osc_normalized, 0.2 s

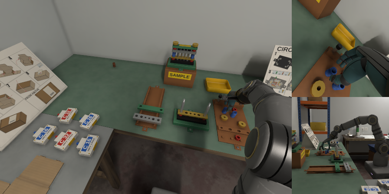R 554 -100 852, 0 0 -100, 100 -9 0, 32, tips 13 17 104, 18 62 106, 3 62 105. Base. Camera 20 178 1345, 71 17 -69, 23 -97 0

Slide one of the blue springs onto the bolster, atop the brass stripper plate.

[0.000, 0.000, -0.052, 0.000, 0.000, 0.000, 0.21, 0.000, 0.000, 0.000, 0.000, 0.000, 0.000, 0.000, 0.000, 0.000, 0.000, 0.000, 0.000]
